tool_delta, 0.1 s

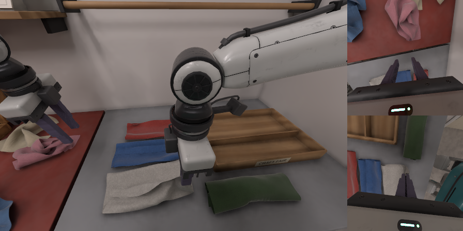R 30 326 177, 1 100 0, 13 0 -99, 2. L -319 296 308, 4 98 18, -13 -17 98, 46. Base. Camera 413, 0 60 80, 100 0 0

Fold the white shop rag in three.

R500498500500500500501 L500500500500500500500
